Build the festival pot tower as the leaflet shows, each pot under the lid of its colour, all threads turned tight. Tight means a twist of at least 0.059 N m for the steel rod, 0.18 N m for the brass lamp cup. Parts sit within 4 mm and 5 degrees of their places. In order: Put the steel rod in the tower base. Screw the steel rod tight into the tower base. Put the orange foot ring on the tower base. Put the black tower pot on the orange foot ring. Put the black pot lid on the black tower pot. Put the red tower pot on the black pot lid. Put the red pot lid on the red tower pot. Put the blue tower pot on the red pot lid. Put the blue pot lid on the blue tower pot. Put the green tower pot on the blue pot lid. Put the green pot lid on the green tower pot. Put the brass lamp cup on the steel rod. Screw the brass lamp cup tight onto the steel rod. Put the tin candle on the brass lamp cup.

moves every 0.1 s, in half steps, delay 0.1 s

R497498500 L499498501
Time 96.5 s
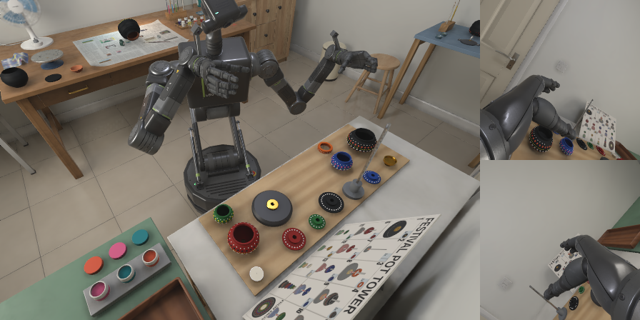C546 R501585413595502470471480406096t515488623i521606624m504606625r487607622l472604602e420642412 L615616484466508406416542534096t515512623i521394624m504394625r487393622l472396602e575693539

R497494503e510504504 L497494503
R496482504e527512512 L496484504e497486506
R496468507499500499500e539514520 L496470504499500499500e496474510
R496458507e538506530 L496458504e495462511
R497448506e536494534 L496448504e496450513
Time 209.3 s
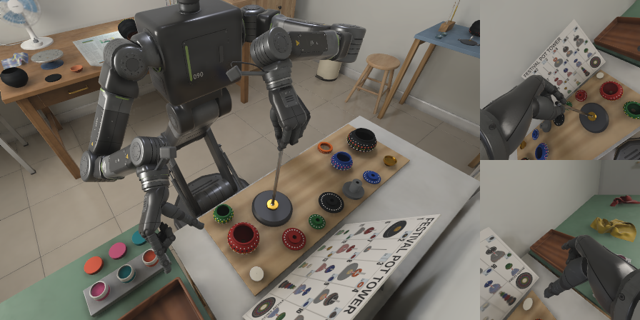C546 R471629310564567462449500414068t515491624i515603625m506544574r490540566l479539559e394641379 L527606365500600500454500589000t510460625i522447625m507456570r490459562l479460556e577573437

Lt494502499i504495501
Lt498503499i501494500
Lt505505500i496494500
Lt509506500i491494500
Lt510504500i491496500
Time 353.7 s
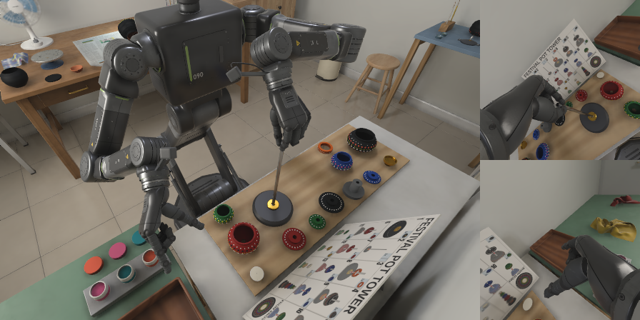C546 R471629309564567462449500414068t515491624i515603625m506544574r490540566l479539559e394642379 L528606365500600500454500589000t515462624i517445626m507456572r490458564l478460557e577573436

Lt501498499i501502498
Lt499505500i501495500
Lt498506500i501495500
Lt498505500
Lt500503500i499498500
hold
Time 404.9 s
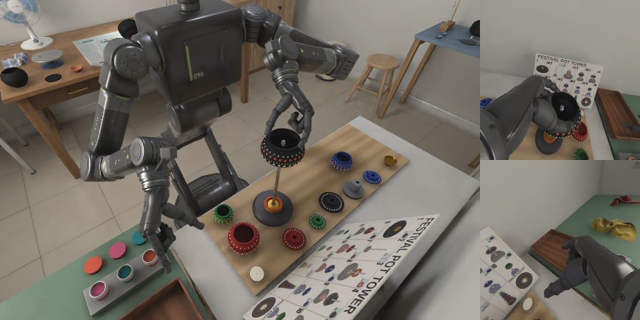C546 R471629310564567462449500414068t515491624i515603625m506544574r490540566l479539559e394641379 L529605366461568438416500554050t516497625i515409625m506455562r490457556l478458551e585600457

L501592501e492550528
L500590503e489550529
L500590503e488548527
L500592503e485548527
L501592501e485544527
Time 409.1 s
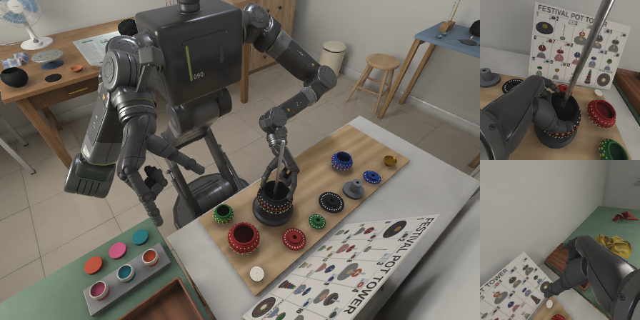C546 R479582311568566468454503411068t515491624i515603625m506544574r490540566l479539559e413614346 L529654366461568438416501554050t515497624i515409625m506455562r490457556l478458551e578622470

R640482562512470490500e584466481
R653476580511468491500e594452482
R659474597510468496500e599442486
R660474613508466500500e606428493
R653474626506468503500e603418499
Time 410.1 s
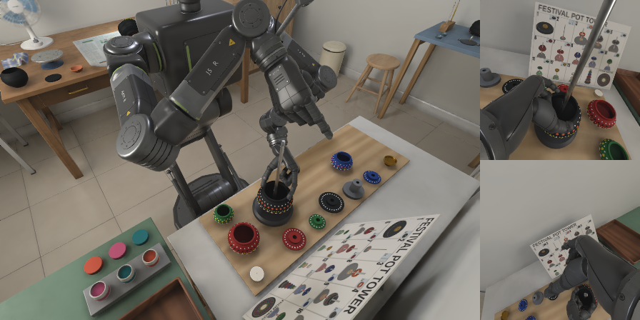C546 R549575361572569509498516401068t515491624i515603625m506544574r490540566l479539559e461577346 L529654366461568438416500554050t515497624i515409625m506455562r490457556l478458551e578622470

R560510588488496513500e560408544 Le500496500
R547512570486500512500e549416544
R535514550486502509500e536428540
R523510533486504506500e531442537
R515504522489504503500e519454529
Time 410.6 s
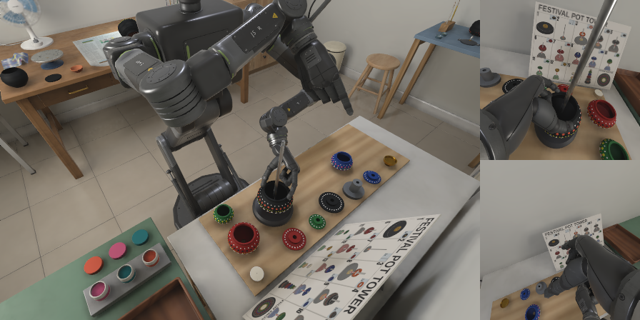C546 R562579378565576502498504400068t515491624i515603625m506544574r490540566l479539559e473558356 L529654366460568438416500554050t515497625i515409625m506455562r490457556l478458551e578622469

R509502514493504502500e515470522
R503502506e506484511
R500498503
hold
R496496502500500500500
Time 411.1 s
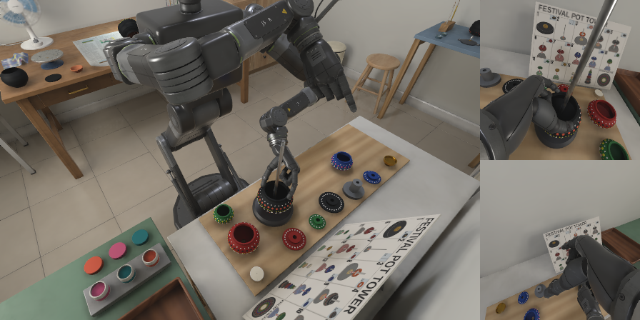C546 R564580380564577497495500400068t515491624i515603625m506544574r490540566l479539559e475554358 L530654366460568438416500554050t515497625i515409625m506455562r490457556l478458551e578622469

Lt500486500i501515501
L497498500t500488500i501513501
L497498500500502500500t500495500i500505500
Lt500501500i500500499
Li500499500
Lt500501500i500498500
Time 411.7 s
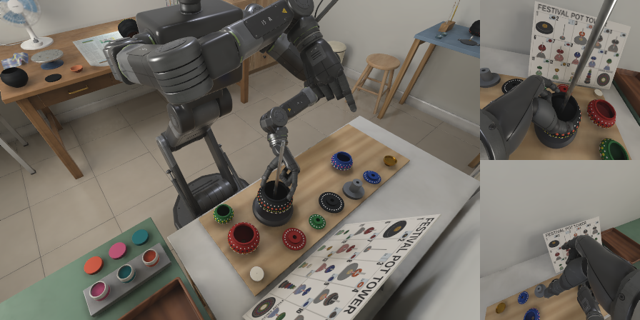C546 R564579380564577497495500400068t515491624i515603625m506544574r490540566l479539559e475554359 L529654366460568438416500555051t515498624i515409625m506455562r490457556l478458551e578622470

L497496500t500502500i500498500
R497500500 L499494501t500504500i500496500m500500501
R501512493 L505490513t500508500i500493500m500501505r500501502l500501501
R508530486 L513486527500498500500t500506500m500502507r500502506l500502505
R516558474 L527476547m500502508r500502505l500501504
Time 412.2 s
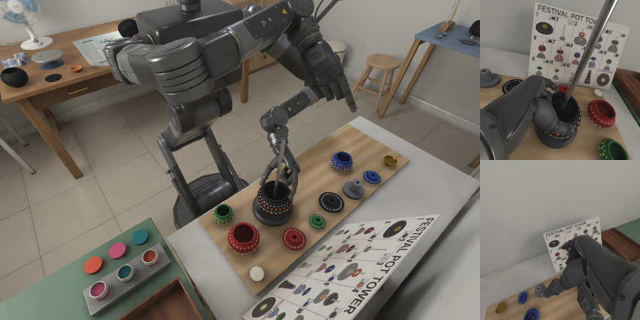C546 R565581379563577497496500400068t515491624i515603625m506544574r490540566l479539559e475555358 L530653367460568438416500555062t515505624i515401625m506456565r490458557l478459551e579621472

R525580465 L538468561500498500500m500500506r500502504l501501506e531464566
R529598458 L553464569500494500500m500499504r500502504e533456578
R530606457 L563464571500486500500m500499503l501501504e527454581
R526612461 L574470570500478500500r500500502l500500502e519460584
R522616466 L585472567500470500500r500500502e513460582
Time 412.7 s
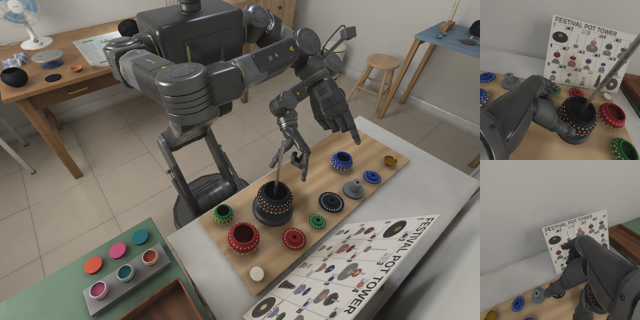C546 R572602370563577497495500400068t515491624i515603625m506544574r490540566l479539559e476568356 L543646382464568436413500549064t515507624i515400625m506457574r490461564l479461559e586612490

R516620474 L592476566500466500500r500499501l500500501e509460578
R511622480 L594476564500464500500r500499501e506458575
R504622490500500500500 L594478564500464500500r500499501e503456569
R497622497 L594476564499464499500e500454566
R490620507e499592516 L594476564499464499500
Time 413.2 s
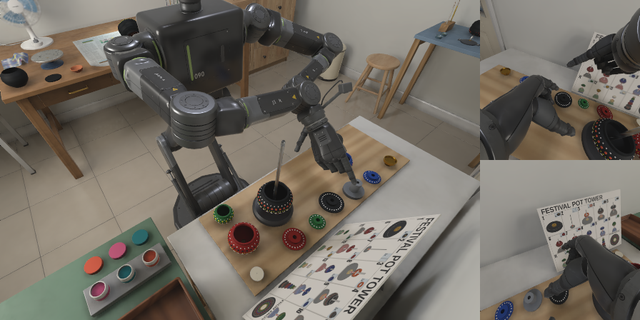C546 R575629365563577497495500400068t515491624i515603625m506544574r490540566l479539559e477582356 L564641396481568429403500526064t515507624i515400625m506456574r490460566l479461560e587604504

R486620514e491612521 L592476563500464500500
R482616519e486612526 L592476563500464500500
R481606520e484602529 L592476563500464500500
R482584519 L595476563500462500500
R486560514e489554523 L593474561500462500500
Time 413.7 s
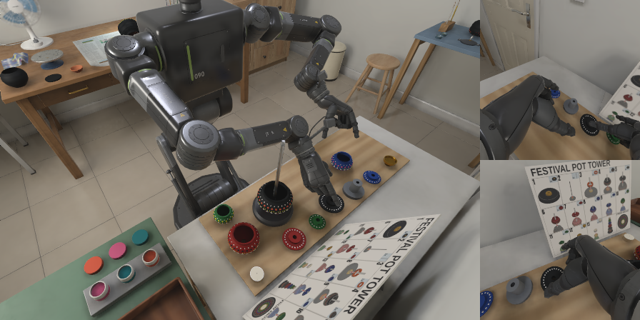C546 R573658368563578497496500400068t515491624i515603625m506544574r490540566l479539559e475605361 L588636411503567426400500496064t515507624i515400625m506456574r490460566l479461560e586593518

R492530506e495530514 L593474561500464497500
L593476561500464497500
L588478559500466500500
L582478553500468500500
L565482542500474500500
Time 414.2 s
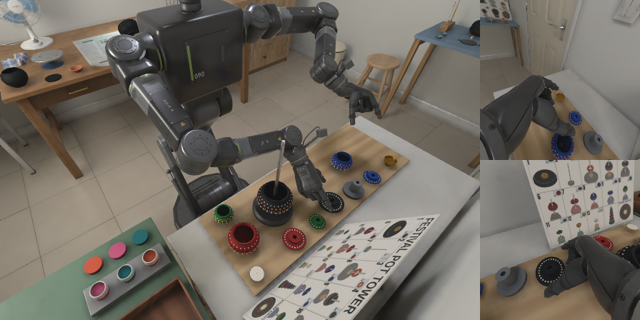C546 R571666370563577497496500400068t515491624i515603625m506544574r490540566l479539559e473613364 L612631426525567430406500467064t515507624i515400625m506456574r490460566l479461560e583584526

L546488530500482500500
L523492516500490500500
hold
hold
hold
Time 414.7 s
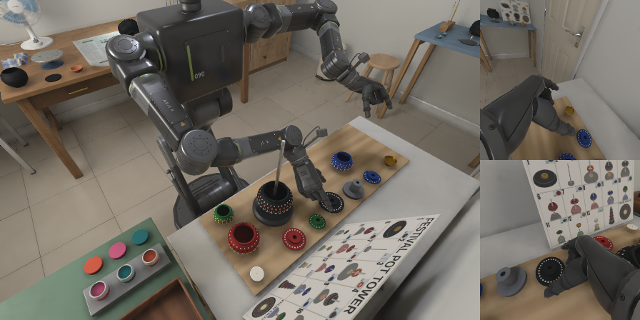C546 R571666370563577497495500400068t515491624i515603625m506544574r490540566l479539559e473613364 L623629432534567434411500454064t515507624i515400625m506456574r490460566l479461560e582582528

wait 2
L496498499
L494498497
R496498499
hold
L497496497
hold
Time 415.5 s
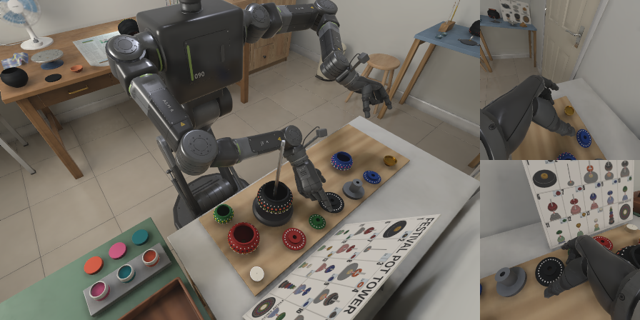C546 R571666370563577497495500400068t515491624i515603625m506544574r490540566l479539559e473613364 L622629432534567434411500454064t515507624i515400625m506456574r490460566l479461560e583582528

Rt500501500i500499500
R506508500t500504501i500496501r500500499
R514522500t500501500i500499500
R521534498i500501500e511532535
R521538498e508542541
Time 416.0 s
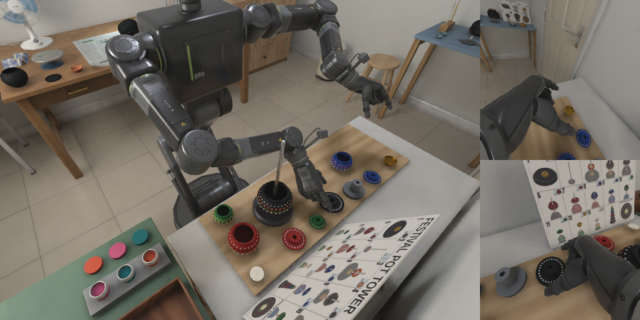C546 R572668370563577497495500400064t515493624i515600625m506544574r490540566l479539559e474613365 L622628432534567434411500454064t515507624i515400625m506456574r490460566l479461560e583582528

R520536500e507544542
R517532500e509530537 L497498500
R511520500
hold
hold
